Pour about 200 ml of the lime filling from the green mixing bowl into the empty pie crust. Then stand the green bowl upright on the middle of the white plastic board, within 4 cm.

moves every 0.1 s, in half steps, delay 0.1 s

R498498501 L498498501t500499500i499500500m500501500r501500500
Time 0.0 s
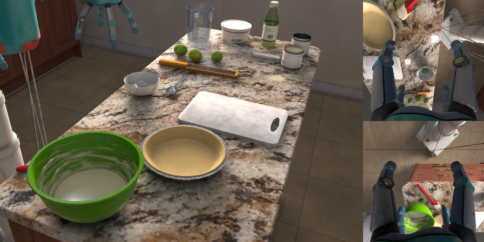C533 R383592437501600500593500538126t500427623i572500623m500572623r428500623e317550410 L454582476500600500407500462126t500573623i573500623m500427623r427500623e484542541

L499500494498498501500t500491500i491500500m500509500r509500500
L497502483496496500500t500488500i488500500m500512500r512500500
L496508465493492500500t500489500i489500500m500511500r511500500
L493514444488486500500t500491500i489500500m500511500r511500500
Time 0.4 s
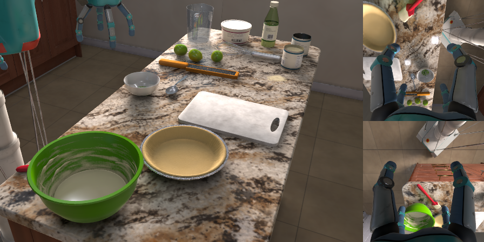C533 R383592437501600500593500538126t500427623i572500623m500572623r428500623e316550410 L453583473500600498408499460113t500563623i563500624m500437624r437500624e484543539

L490522427485480502500t500494500i489500500m500511500r511500500
L490528415482476501500t500495500i489500500m500511500r511500500
L490532411479474500500t500495500i489500500m500511500r511500500
L489534414478474501500t500494500i489500500m500511500r511500500
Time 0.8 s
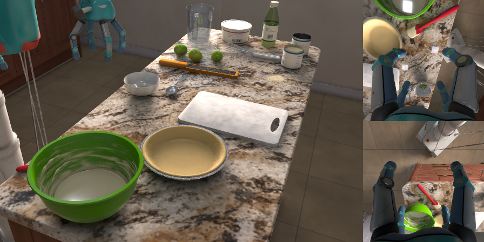C533 R383592437501600500593500538126t500427623i572500623m500572623r428500623e316550410 L452588458500599488414494449095t500556624i553500623m500447623r447500623e485551527

L489538416478474501500t500493500i489500500m500511500r511500500
L491542420478474501500t500492500i488500500m500512500r512500500
L490548427477472500500t500491500i488500500m500512500r512500500
L492554438477472500500t500491500i495500500m500505500r505500500
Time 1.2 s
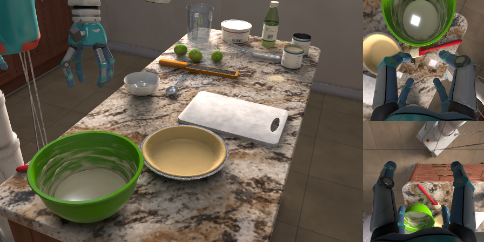C533 R383592437501600500593500538126t500427623i572500623m500572623r428500623e316550410 L450598436503595470428481433072t500547624i539500624m500461624r461500624e483560515

L494554453478476501500t500489500i495500500m500505500r505500500
L495552468480478502500t500497499i497500499m500503499r503500499
L497542483485482502500t500493498i486500496m500514496r514500496
L499530494490490499500t500495500i499500500m500501500r501500500
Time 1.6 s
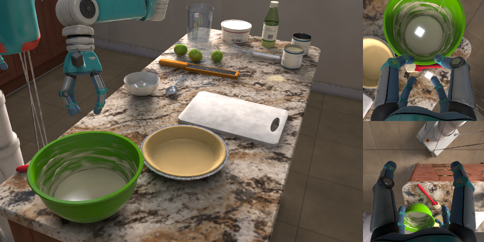C533 R383592437501600500593500538126t500427623i572500623m500572623r428500623e316550410 L448610426508590457442469425057t500538623i532500623m500468623r468500623e480570511

L498516501495494499500t500492499i492500498m500508498r508500498
Lt500485496i484500494m500516494r516500494
Lt500498500i499500500m500501500r501500500
Lt500503501i508500502m500492502r492500502
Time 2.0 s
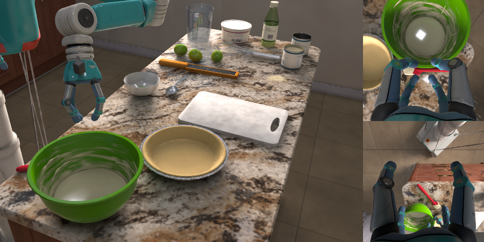C533 R383592437501600500593500538126t500427623i572500623m500572623r428500623e316550410 L448613426511588454445467423039t500529622i524500621m500476621r476500621e479574512

hold
hold
hold
L499494503
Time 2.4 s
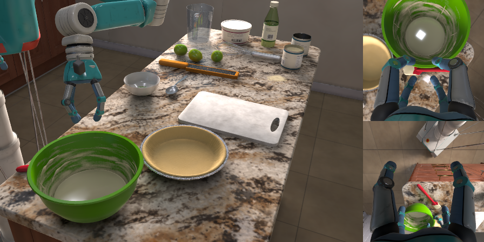C533 R383592437501600500593500538126t500427623i572500623m500572623r428500623e316550410 L448613426511588454445467424048t500531623i530500623m500470623r470500623e479574512

hold
hold
L498498501
L499506498
L498516497
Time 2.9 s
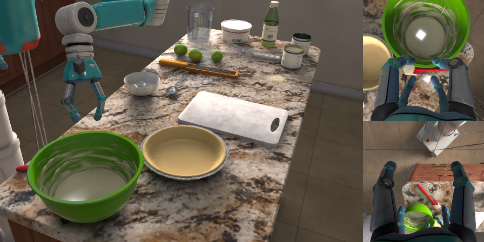C533 R383592437501600500593500538126t500427623i572500623m500572623r428500623e316550410 L448613426511588454445467424049t500532623i531500623m500469623r469500623e480573512

L497532495
L498546489
L498560485
L500566484
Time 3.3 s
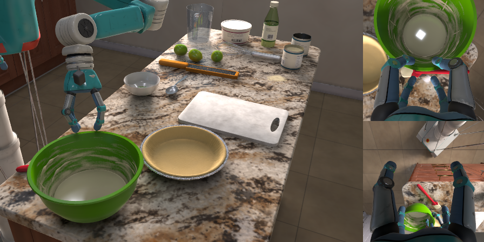C533 R383592437501600500593500538126t500427623i572500623m500572623r428500623e316550410 L448620424510588454445467424050t500532623i531500623m500469623r469500623e478577511

L501560486
L502552487
L499536491
L499520494
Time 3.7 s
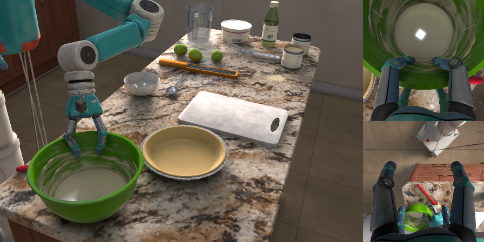C533 R383592437501600500593500538126t500427623i572500623m500572623r428500623e316550410 L448634420510588454445467424050t500532623i531500623m500469623r469500623e475584509

L501508497
hold
hold
hold
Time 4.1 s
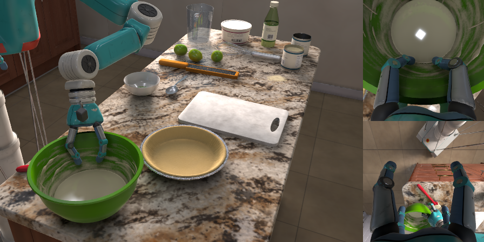C533 R383592437501600500593500538126t500427623i572500623m500572623r428500623e316550410 L448637419510588454445467424050t500532623i531500623m500469623r469500623e474586509

Lt500496500i496500500m500504500r504500500
L499496503
Lt500496500i496500500m500504500r504500500
Lt500496500i496500500m500504500r504500500
Lt500496500i496500500m500504500r504500500
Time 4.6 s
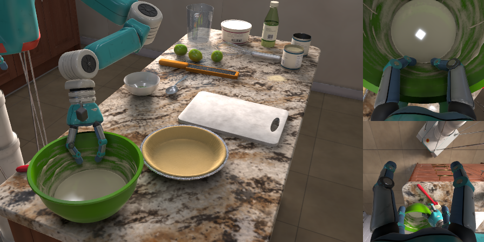C533 R383592437501600500593500538126t500427623i572500623m500572623r428500623e316550410 L448637419510588454445467424042t500528623i528500623m500472623r472500623e474586509

Lt500496500i496500500m500504500r504500500
Lt500496500i496500500m500504500r504500500
Lt500496500i496500500m500504500r504500500
Lt500496500i496500500m500504500r504500500
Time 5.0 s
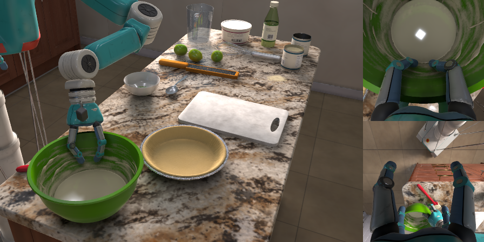C533 R383592437501600500593500538126t500427623i572500623m500572623r428500623e316550410 L448637419510588454445467424034t500523623i524500623m500476623r476500623e474586509

Lt500496500i496500500m500504500r504500500
Lt500496500i496500500m500504500r504500500
Lt500496500i495500500m500505500r505500500
Lt500496500i495500500m500505500r505500500
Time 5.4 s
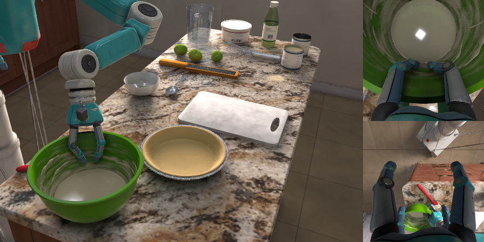C533 R383592437501600500593500538126t500427623i572500623m500572623r428500623e316550410 L448637419510588454445467424024t500518623i519500623m500481623r481500623e474586509

Lt500496500i495500500m500505500r505500500
Lt500496500i498500500m500505500r505500500
Lt500496500i501500500m500505500r505500500
Lt500496500m500505500r505500500
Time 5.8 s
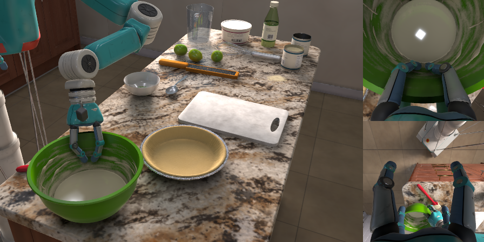C533 R383592437501600500593500538126t500427623i572500623m500572623r428500623e316550410 L448637419510588454445467424013t500513623i515500623m500486623r486500623e474586509

Lt500496500m500505500r505500500
Lt500496500m500506500r505500500
Lt500501500m500500499r506500500
Lt500495497i492500497m500508495r507500496
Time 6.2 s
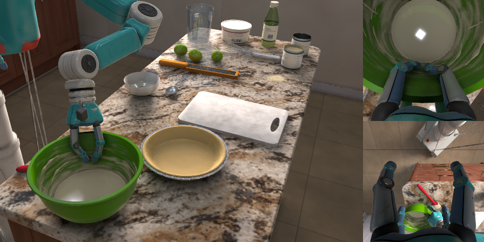C533 R383592437501600500593500538126t500427623i572500623m500572623r428500623e316550410 L448637419510588454445467424007t500510624i517500623m500490624r491500624e474586509

Lt500486491i479500488m500521485r519500486
Lt500478485i470500479m500530476r529500475
R499496503 Li479500485m500529478r528500477
L498490501t500485490i488500493m500522485r522500484
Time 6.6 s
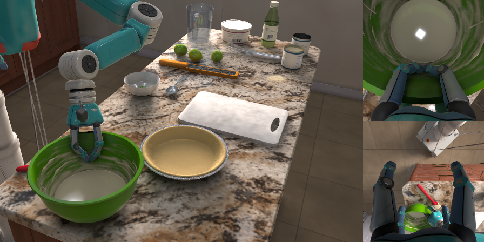C533 R383592437501600500593500538126t500427623i572500623m500572623r428500623e316550410 L448637419510588454445467423002t500508622i508500619m500492622r493500622e474586509

L498478501
R499498503 L499460503500496500500t500484489i487500492m499524483r523500482
L498440504500490500500t500482488i484500491m499527480r526500479
L494428506501484502500t500480485i482500487m499529476r529500475
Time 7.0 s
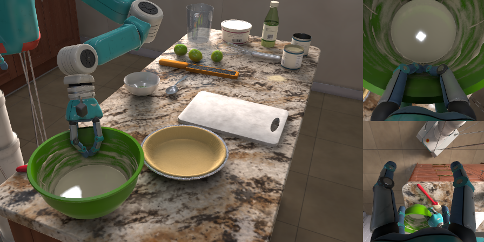C533 R383592437500600500593500538126t500427623i572500623m500572623r428500623e316550410 L448632419511589456447468421003t500508622i508500619m500492622r493500622e474584508

L493430508504476502500t500479485i480500487m499531475r530500474
L493438508506468506500m499530475
L492448507506466506500i481500487m499530475
L493458504506466506500m498530475
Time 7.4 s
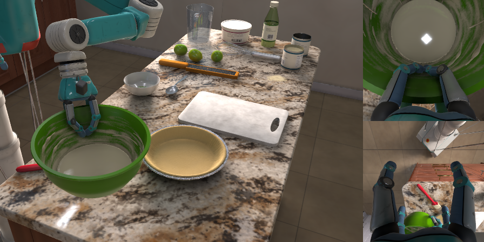C533 R383592437501600500593500538126t500427623i572500623m500572623r428500623e317550410 L447619421515592464465471411002t500508622i508500620m500492622r493500622e475579504

L492462502505466509500t499479485m498530475r530500473
L494466501505466509500t499479484m498530475
L496470500505466509500t499480485m498530475
L497472499505468509500t499480485i482500488m498530475
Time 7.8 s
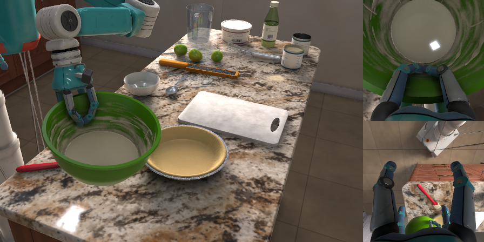C533 R383592437500600500593500538126t500427623i572500623m500572623r428500623e317550410 L446612421517595474491475403002t500508622i508500620m500492622r493500622e472577497

L498474497503468510500t499479485m497530475
L500474493502468508500t499479485m497530475e496478481
L502478492502466508500t499479485m497530475e497476483
L504478491502466511500t499479484m497530474e499476487
